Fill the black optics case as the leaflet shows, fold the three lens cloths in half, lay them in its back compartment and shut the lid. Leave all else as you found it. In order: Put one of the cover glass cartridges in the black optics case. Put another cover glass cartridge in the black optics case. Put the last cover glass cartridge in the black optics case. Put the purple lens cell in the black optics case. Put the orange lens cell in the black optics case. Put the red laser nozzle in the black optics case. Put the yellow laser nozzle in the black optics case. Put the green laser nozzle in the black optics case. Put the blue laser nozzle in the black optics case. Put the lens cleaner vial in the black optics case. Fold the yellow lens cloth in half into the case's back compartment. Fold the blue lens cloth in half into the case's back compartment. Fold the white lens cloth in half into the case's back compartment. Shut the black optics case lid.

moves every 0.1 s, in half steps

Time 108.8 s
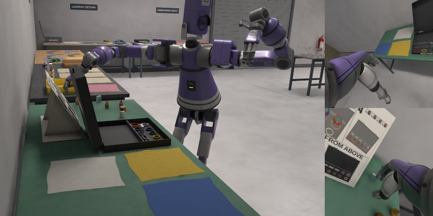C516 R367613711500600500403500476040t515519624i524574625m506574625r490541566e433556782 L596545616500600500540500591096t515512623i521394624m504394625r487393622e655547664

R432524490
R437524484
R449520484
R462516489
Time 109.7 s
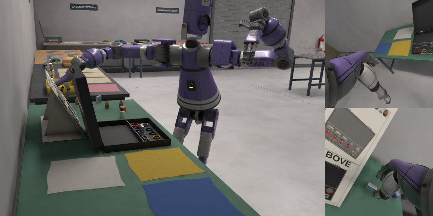C516 R352619708500600500403500476040t515519624i524574625m506574625r490541566e426555769 L596545616500600500540500591096t515512623i521394624m504394625r487393622e655547664

R498504498
R498508498
R496512498
R494516498
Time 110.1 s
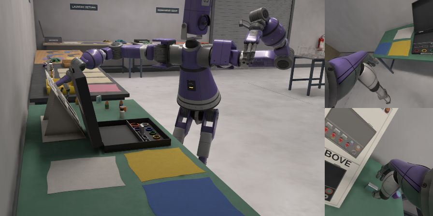C516 R352621708500600500403500476040t515519624i524574625m506574625r490541566e425555768 L596545616500600500540500591096t515512623i521394624m504394625r487393622e655547664

R494522496
R494524494
R494526498
R496526500
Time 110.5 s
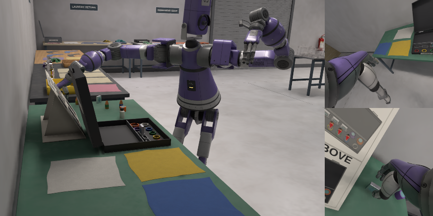C516 R350626707500600500403500476040t515519624i524574625m506574625r490541566e424556766 L596545616500600500540500591096t515512623i521394624m504394625r487393622e655547664

R498524500
R500520498
R500516500
R500510500
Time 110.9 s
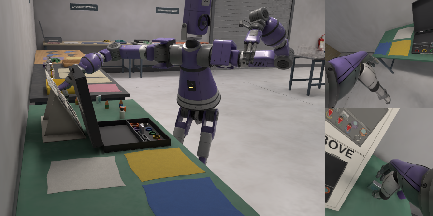C516 R350630707500600500403500476040t515519624i524574625m506574625r490541566e424556764 L596545616500600500540500591096t515512623i521394624m504394625r487393622e655547664

R500504500
R500502500
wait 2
Rt500504500i500497500m500498500
Rt500506500i500495500m500495500
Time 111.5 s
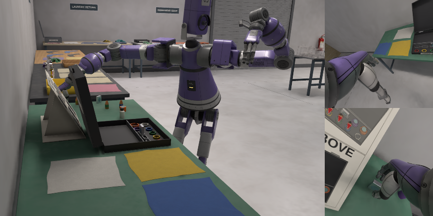C516 R350630707500600500403500476039t515520624i524574625m506574625r490541566e424556764 L596545616500600500540500591096t515512623i521394624m504394625r487393622e655547664

Ri500495500
Rt500505500i500494500m500495500
Rt500504500i500494500m500495500
Rt500504500i500494500m500495500
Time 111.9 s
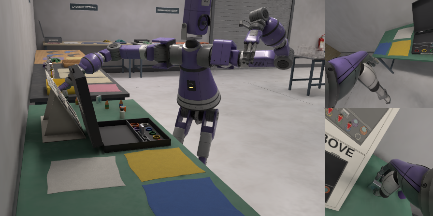C516 R350630707500600500403500476025t515527624i524567626m506568625r490541566e424556764 L596545616500600500540500591096t515512623i521394624m504394625r487393622e655547664

Rt500504500i500494500m500495500
Rt500504500i500494500m500495500
Rt500504500i500494500m500495500
Rt500505500i500494500m500495500
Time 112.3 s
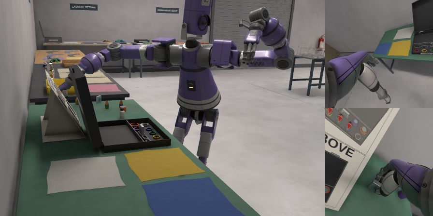C516 R350630707500600500403500476014t515531624i524559626m506561625r490541566e424556764 L596545616500600500540500591096t515512623i521394624m504394625r487393622e655547664

Rt500505500i500494500m500495500
Rt500501500m500495500
Rt500500499i499499499m500495500
Rt500505499i499496499m500499500
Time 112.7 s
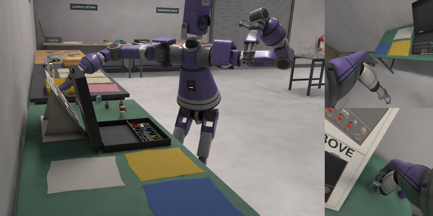C516 R350630707500600500403500476010t515531625i524556626m506556626r490541566e424556764 L596545616500600500540500591096t515512623i521394624m504394625r487393622e655547664

Rt501512497i499495498m500499498r500500499
Rt502518495i499492497m500497497r500500497
Rt502518495i498491497m500494497
Rt502516495m500493497r500500497
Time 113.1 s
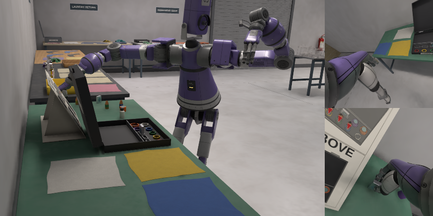C516 R350630707500600500403500476007t514534625i525555626m506558625r490541563e424556764 L596545616500600500540500591096t515512623i521394624m504394625r487393622e655547664

Rr500500497
hold
Rr500500497
hold
Rt503515495r500501497
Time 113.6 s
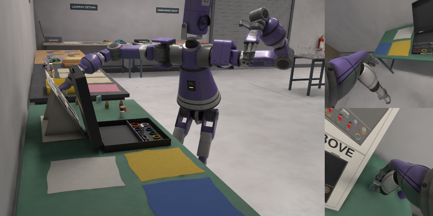C516 R350630707500600500403500476007t514534625i524555626m507557625r490541559e424556764 L596545616500600500540500591096t515512623i521394624m504394625r487393622e655547664

hold
hold
Rr500501498
hold
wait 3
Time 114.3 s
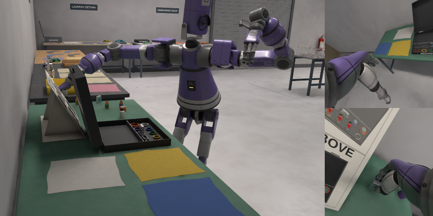C516 R350630707500600500403500476007t515534625i524555626m507557625r490542556e424556764 L596545616500600500540500591096t515512623i521394624m504394625r487393622e655547664

R500488500
R500476500
R500460500
R504450502
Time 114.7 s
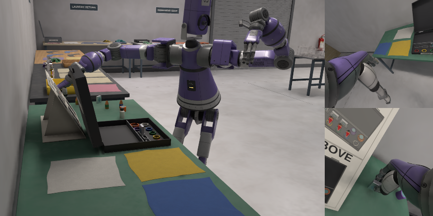C516 R350626707500600500403500476007t515534625i524555626m507557625r490542556e424556765 L596545616500600500540500591096t515512623i521394624m504394625r487393622e655547664

R520448505
R536452511
R555464516e522502551
R569474520e528508557
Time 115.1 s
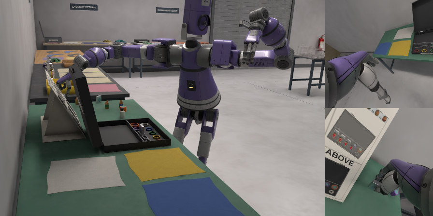C516 R357616709499600500403499476007t515534625i524555626m507557625r490542556e428555774 L596545616500600500540500591096t515512623i521394624m504394625r487393622e655547664

R573480513e528508553
R572482505500498498500e525504541
R570488490500496498500e517502525
R567492478502496498500
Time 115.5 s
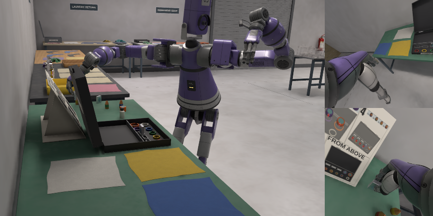C516 R373612710499600500403499475007t515534625i524555626m507557625r490542556e433556783 L596545616500600500540500591096t515512623i521394624m504394625r487393622e655547664

R565492464502496498500
R562494454500494498500
R562494448500494498500
R562494448500494500500
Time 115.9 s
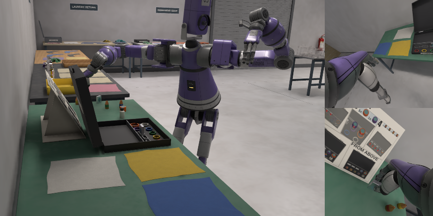C516 R386610701500600500404500472007t515534625i524555626m507557625r490542556e432556781 L596545616500600500540500591096t515512623i521394624m504394625r487393622e655547664

R562496446500494500500
R562496446500494498500
R562494446500494498500
R562494446500494500500t504515495m499492496r500501500
